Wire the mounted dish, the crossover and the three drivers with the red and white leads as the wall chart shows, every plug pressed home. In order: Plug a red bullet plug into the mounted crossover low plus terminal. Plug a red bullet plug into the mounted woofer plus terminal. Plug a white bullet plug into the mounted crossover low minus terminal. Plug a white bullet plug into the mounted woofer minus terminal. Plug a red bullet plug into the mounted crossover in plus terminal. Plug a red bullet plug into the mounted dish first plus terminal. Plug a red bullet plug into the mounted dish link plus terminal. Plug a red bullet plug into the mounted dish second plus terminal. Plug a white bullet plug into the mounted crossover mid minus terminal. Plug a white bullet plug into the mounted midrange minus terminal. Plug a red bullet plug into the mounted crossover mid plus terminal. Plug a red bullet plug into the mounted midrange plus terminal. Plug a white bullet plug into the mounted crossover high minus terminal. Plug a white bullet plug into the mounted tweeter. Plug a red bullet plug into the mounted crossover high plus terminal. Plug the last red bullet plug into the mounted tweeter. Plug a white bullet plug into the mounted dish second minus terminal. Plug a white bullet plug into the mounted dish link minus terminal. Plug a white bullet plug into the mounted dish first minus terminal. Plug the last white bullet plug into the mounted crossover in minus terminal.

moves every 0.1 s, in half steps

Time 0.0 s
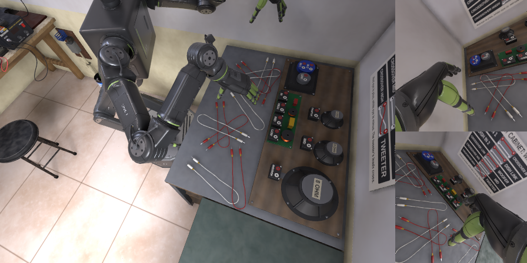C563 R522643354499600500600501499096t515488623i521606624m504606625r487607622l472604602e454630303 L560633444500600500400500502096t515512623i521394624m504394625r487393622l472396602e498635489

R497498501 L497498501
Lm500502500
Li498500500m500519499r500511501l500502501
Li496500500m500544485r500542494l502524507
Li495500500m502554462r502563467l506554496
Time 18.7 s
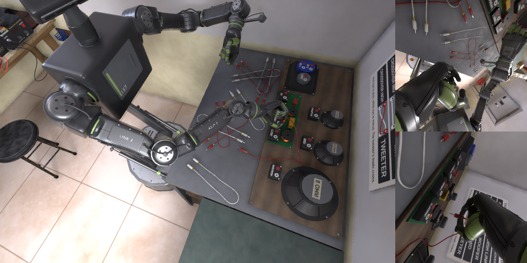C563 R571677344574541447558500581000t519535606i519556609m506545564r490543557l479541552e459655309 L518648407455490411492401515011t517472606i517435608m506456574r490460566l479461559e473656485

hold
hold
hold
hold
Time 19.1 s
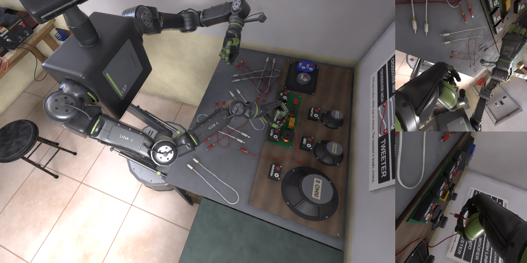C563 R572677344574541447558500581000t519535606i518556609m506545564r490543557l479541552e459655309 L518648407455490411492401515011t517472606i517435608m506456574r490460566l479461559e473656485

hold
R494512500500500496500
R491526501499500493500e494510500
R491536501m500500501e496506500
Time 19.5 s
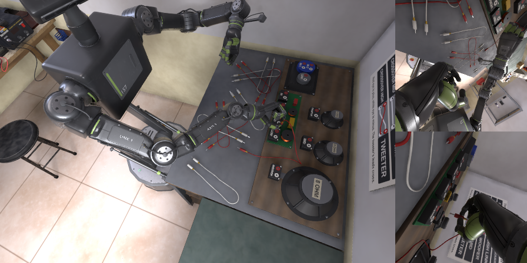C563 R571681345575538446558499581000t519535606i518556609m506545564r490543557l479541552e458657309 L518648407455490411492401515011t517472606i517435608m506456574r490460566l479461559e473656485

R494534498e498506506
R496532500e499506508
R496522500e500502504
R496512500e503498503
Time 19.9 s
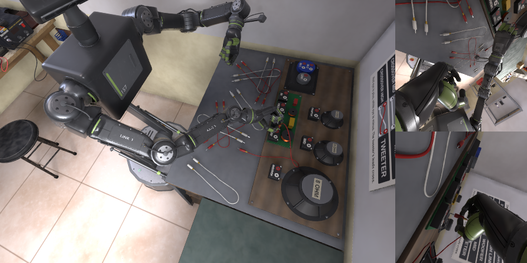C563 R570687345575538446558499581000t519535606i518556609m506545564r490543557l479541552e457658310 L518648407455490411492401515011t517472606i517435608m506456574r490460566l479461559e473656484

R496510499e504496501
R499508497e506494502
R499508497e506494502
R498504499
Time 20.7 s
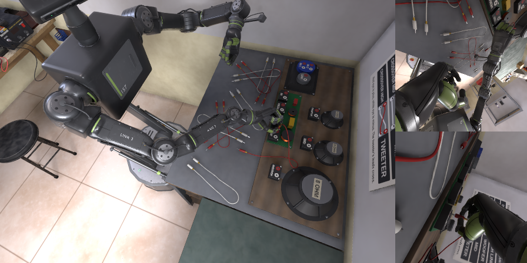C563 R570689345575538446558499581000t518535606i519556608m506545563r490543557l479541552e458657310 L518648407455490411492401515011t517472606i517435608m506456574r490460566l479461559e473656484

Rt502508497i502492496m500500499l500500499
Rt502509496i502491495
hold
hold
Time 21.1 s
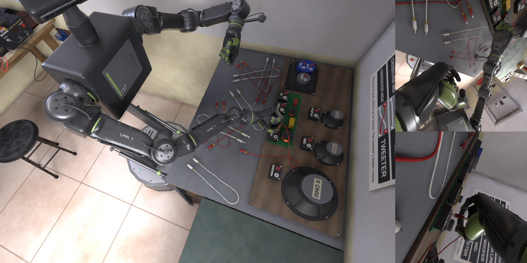C563 R570689345575538446558499581000t518536606i520555608m506545563r489543556l478541551e458657310 L518648407455490411492401515011t517472606i517435608m506456574r490460566l479461559e473656484

R496494499
R496486499
R494486500t501508496i499493496
R491490501t501505497i499495497
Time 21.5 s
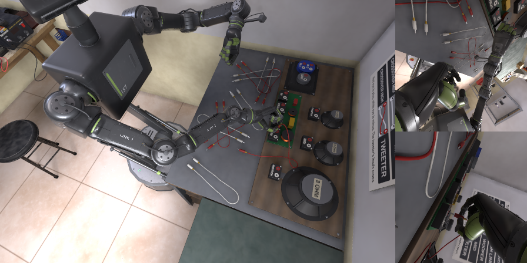C563 R570687345575538446558499581000t519535606i519555608m506545563r489543556l478541551e458656309 L518648407455490411492401515011t517472606i517435608m506456574r490460566l479461559e473656484

R492496499t501504498i500496498
Ri501497498m500500501l500500501
Rr500500501
hold
hold
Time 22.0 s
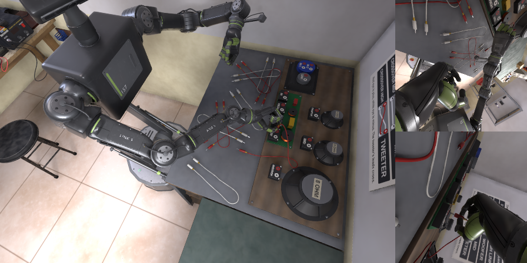C563 R569687345575538446558499581000t519535606i519556608m506545564r490543557l478541552e458656308 L518648407455490411492401515011t517472606i517435608m506456574r490460566l479461559e473656485

hold
R497498497
R497502497
R497506497
R498508499
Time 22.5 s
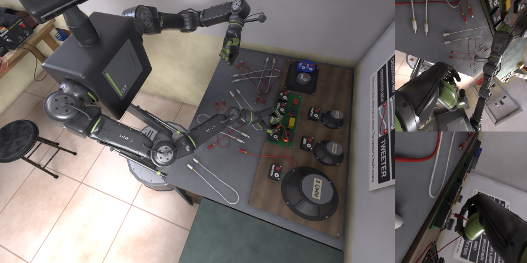C563 R569689344575538446558499581000t519535606i519556608m506545564r490543557l478541552e457657308 L518648407455490411492401515011t517472606i517435608m506456574r490460566l479461559e473656485

R498508499
hold
R496504499i500496498m500500501l501500500
Rt501505498i501495498m500499500
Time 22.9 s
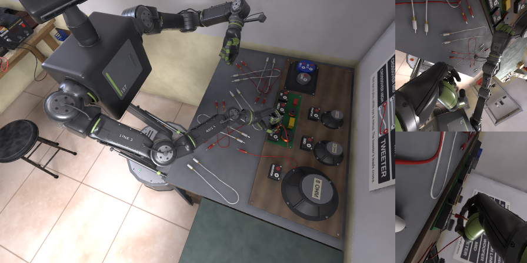C563 R569689345575538447558499581000t519535606i519556608m506545564r490543557l478541552e457657309 L518648407455490411492401515011t517472606i517435608m506456574r490460566l479461559e473656485

Rt501506497i501494497m500500499r500500499
Rt501507497i501493497l500500499
Rt502508496i501492496
R497500497t502509496
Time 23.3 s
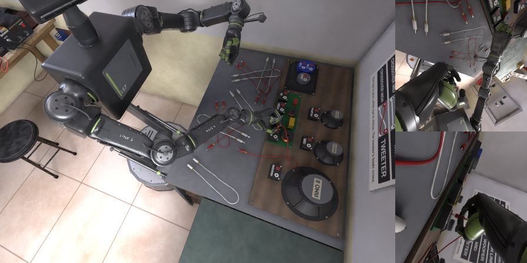C563 R569689345575538447558499581000t518535606i519555608m506545563r490543556l478541551e457657309 L518648407455490411492401515011t517472606i517435608m506456574r490460566l479461559e473656484

R499492497
R500486500
R505486498t501508496i501493497
R509490495t501505497i501496498r500501499
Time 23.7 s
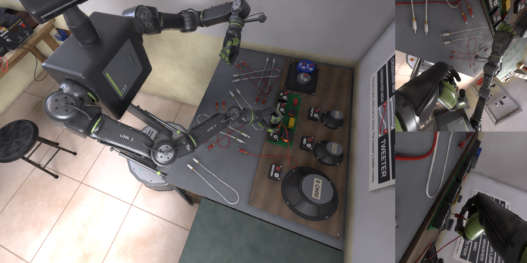C563 R570688345575538446558499581000t519536606i519555608m506545563r490543556l478541551e458656309 L518648407455490411492401515011t517472606i517435608m506456574r490460566l479461559e473656484

Rt500504498
Rm500500501r500500501l501500501
hold
hold
R499498497
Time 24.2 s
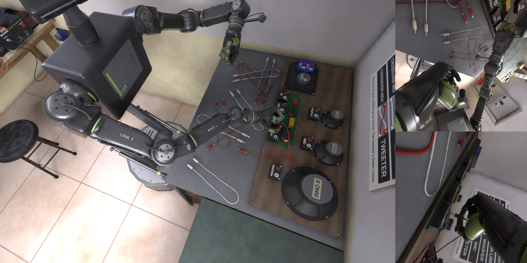C563 R571687344575538446558499581000t519535606i519555609m506545564r490543557l478541552e458656309 L518648407455490411492401515011t517472606i517435608m506456574r490460566l479461559e473656485

hold
R499502497
R498506499
R498510499
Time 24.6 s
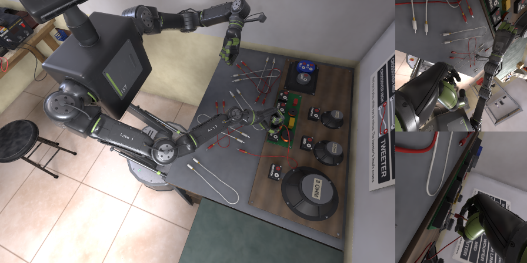C563 R571688344575538446558499581000t519535606i519555609m506545564r490543557l478541552e458656310 L518648407455490411492401515011t517472606i517435608m506456574r490460566l479461559e473656485

R498508499e503496503
Re504492500
R496500499
hold
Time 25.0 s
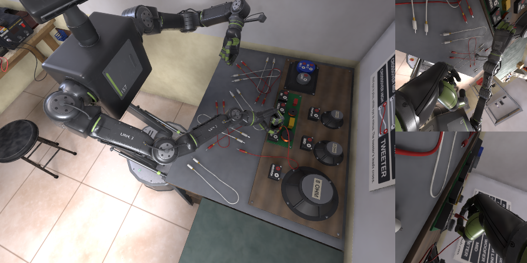C563 R571690344575538446558499581000t519535606i519555608m506545564r490543557l478541552e459655310 L518648407455490411492401515011t517472606i517435608m506456574r490460566l479461559e473656485

hold
hold
R497504501
R497508503t501507497i501494497m500500501e502498505
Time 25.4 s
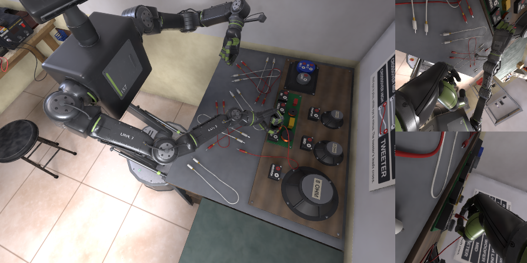C563 R571690344575538446558499581000t518535606i519556608m506545564r490543557l478541552e459656310 L518648407455490411492401515011t517472606i517435608m506456574r490460566l479461559e473656484

R492510503t502511494i502490494e504496501
R491512501t502514492i502487492e503496499
R494516498t503515491i502486491m500500499r500500499e501500503
R499518497t503517490i501483489l500500499e503498508
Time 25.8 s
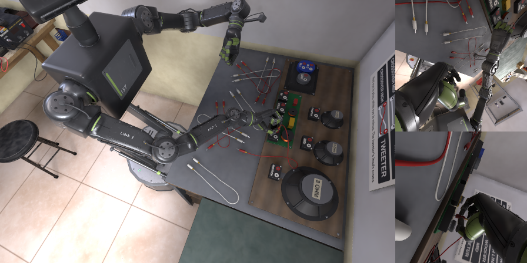C563 R571692345575538446558498581000t517536606i519556609m506545564r490543557l478541552e459655310 L518648407455490411492401515011t517472606i517435608m506456574r490460566l479461559e473656484

R500520496t504517489i502483488e503498510
R499520497m500500499e503500510
R497522497t506517490e500504506
R494524498
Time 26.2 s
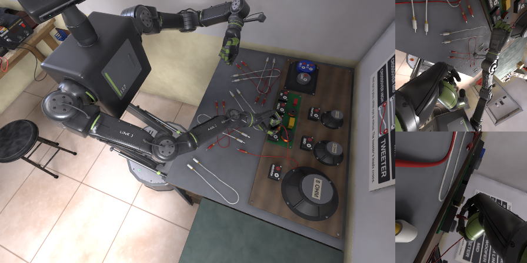C563 R571693344576538446558499581000t516536605i519556609m506545563r490543556l478541551e460654310 L517648407455490411492401515011t517472606i517435608m506456574r490460566l479461559e473656484

R496524500t504516491
R497518501
R499520502
R500520500
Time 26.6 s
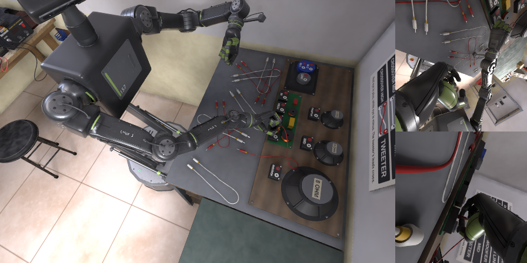C563 R571694345575537446559498581000t514536605i519555608m506545563r490543556l478541551e460654311 L517648407455490411492401515011t517472606i517435608m506456574r490460566l479461559e473656484

hold
hold
hold
R498506499t503509496i502491495
R498496499t501500500i500499500
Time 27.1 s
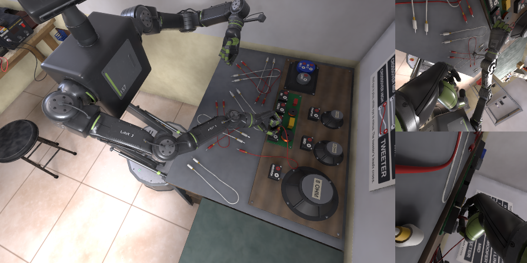C563 R571694345575538446558499581000t514536605i520555609m506545563r490543556l478541551e460654311 L517648407455490411492401515011t517472606i517435608m506456574r490460566l479461559e473656484

R498496499t500498500i500502500
R497494501t499495501i499504499
R486484507
R475472514t500498500i499502500
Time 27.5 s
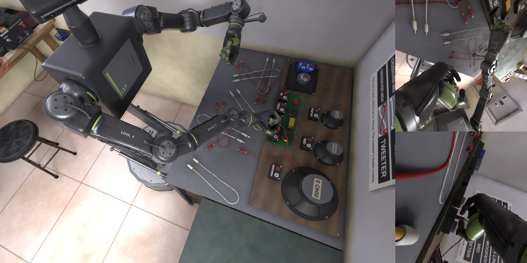C563 R569693346575538446558499581006t514531606i519559608m506545563r490543556l478541551e459654309 L518648407455490411492401515011t517472606i517435608m506456574r490460566l479461559e473656484

R472462515t502502499i499503500m500499504r500498502l501499502
R472454510502502501500t503502500m500500506r500499504l501498505
R454442492516512509500m500500506r500497505l500499504
R431434468532524517500t502496501i499504500m500500506r500499506l500499503e485480436
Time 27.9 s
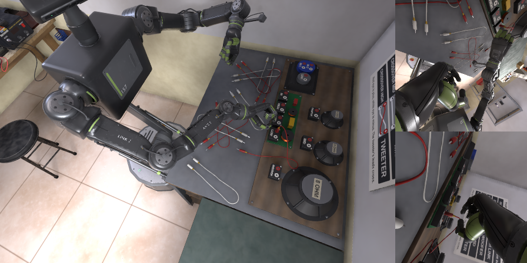C563 R561683346570546445563495577006t516533606i518562608m506544569r490540561l478540555e458652302 L518648407455490411492401515011t517472606i517435608m506456574r490460566l479461559e472656485

R408436450537528521500m500499505e474484425
R395444445534528522500m500499504r500501503l501500502e465490426
R386450441533528524500r500500502e458492427
R385456438533528526500r500500502l500500502e456492433
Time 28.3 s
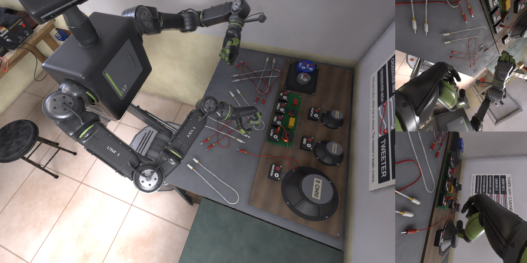C563 R538672334550569448578489561011t517529606i517565608m507543574r490540565l479539557e451649286 L518648407455490411492401515011t517472606i517435608m506456574r490460566l479461559e473656485

R384460434532528528500l500500502e453490436
R386466430534530529500e449488439
R391470423537534532500
R398476416540536534500
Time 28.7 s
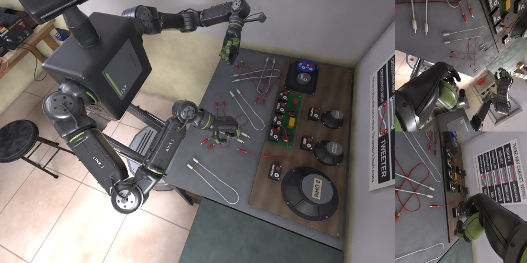C563 R513666319523589461592494540011t517529607i517565608m507543574r490540566l478539559e439647272 L518648407455490411492401515011t517472606i517435608m506456574r490460566l479461559e473656484

R417484406542534530500
R438494404540528523500
R453494425527514509500
R463492453510502496500
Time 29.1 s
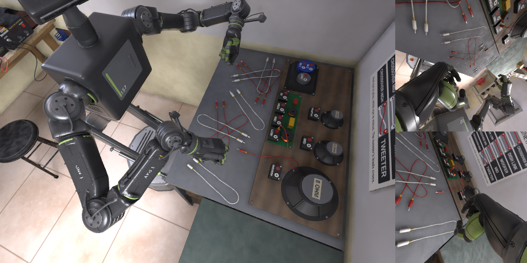C563 R500664303508598480597498525011t517529607i517565608m507543574r490540566l478539559e422646260 L518648407455490411492401515011t517472606i517435608m506456574r490460566l479461559e473656484

R476492479501498492500
R489496491
hold
hold
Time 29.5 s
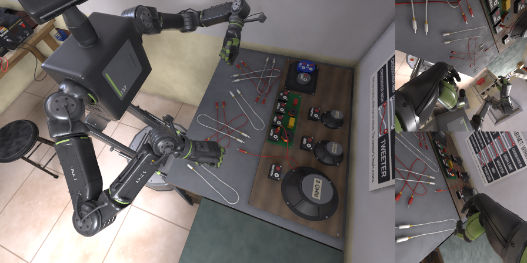C563 R498664301511597480596495526011t517529607i517565608m507543574r490540566l478539559e417645258 L518648407455490411492401515011t517472606i517435608m506456574r490460566l479461559e473656484

hold
hold
hold
R513508510498488499500
R534518522496474500500
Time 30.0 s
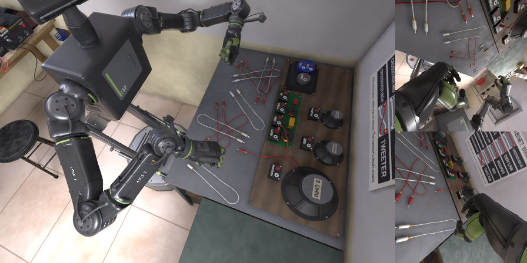C563 R499665302511597480596495529011t517529607i517565608m507543574r490540566l478539559e417646258 L518648407455490411492401515011t517472606i517435608m506456574r490460566l479461559e473656484

R557528540494460500500
R574534552491450496500
R581538556488448493500
R581540556489450491500
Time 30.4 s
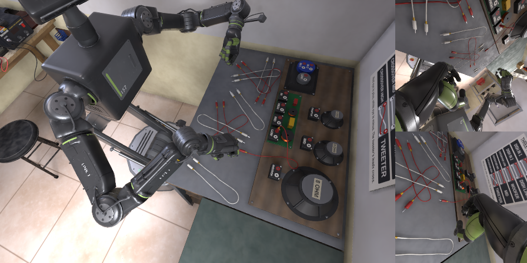C563 R515672312519596479581497559011t517529607i517565608m507543574r490540566l478539559e429649265 L518648407455490411492401515011t517472606i517435608m506456574r490460566l479461559e473656484

R573538553490452487500
R566540546490454483500
R556542538489456480500
R544542531489460480500
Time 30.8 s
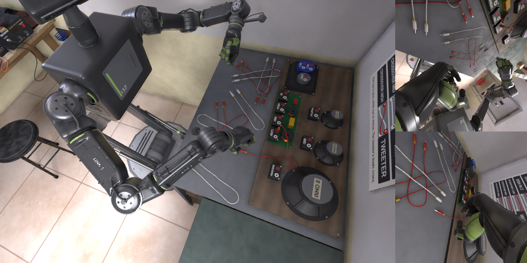C563 R530681322536591480556496583011t517529607i517565608m507543574r490540566l478539559e438651273 L518648407455490411492401515011t517472606i517435608m506456574r490460566l479461559e473656485

R527534519490470483500
R511522509494482489500
R503510503499490493500
R498502499500496496500
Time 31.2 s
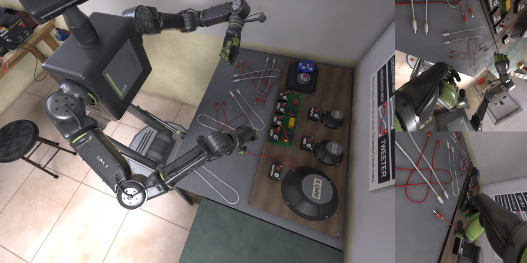C563 R535686325546587483541496591011t517529607i517565608m507543574r490540566l478539559e439653276 L518648407455490411492401515011t517472606i517435608m506456574r490460566l479461559e473656485

R498498499
R498498499
hold
hold
hold
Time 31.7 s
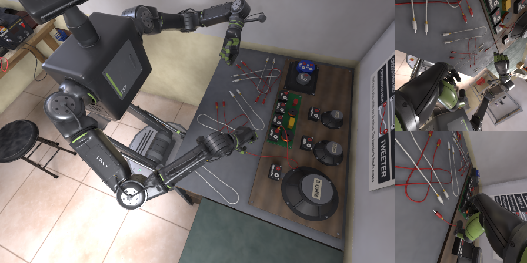C563 R535687325547586483541496591011t517529607i517565608m507543574r490540566l478539559e439654276 L518648407455490411492401515011t517472606i517435608m506456574r490460566l479461559e473656485

R496524500
R496550500499500502500
R495562502
R497558501
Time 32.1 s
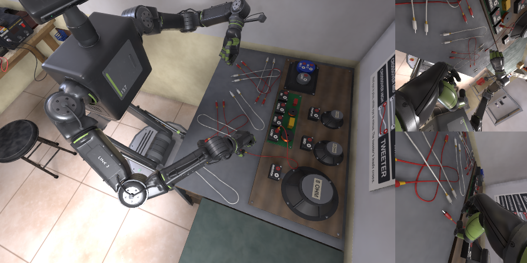C563 R534697326546587482541496591011t517529607i517565608m507543574r490540566l478539559e438657277 L518648407455490411492401515011t517472606i517435608m506456574r490460566l479461559e473656485

R496552500
R496540499
R498530499
R498520499t500505500i501495500
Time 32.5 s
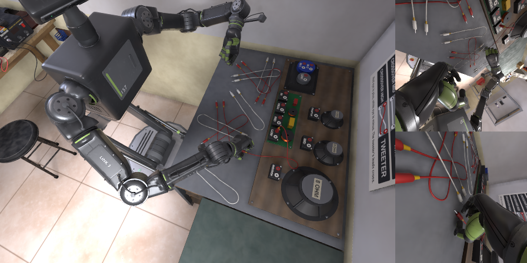C563 R534705326547587482541496591010t517529606i517565608m507543574r490540566l478539559e436661279 L518648407455490411492401515011t517472606i517435608m506456574r490460566l479461559e473656485

R497514501
R496510499i501495500
Ri501495500
R495510496t501501500
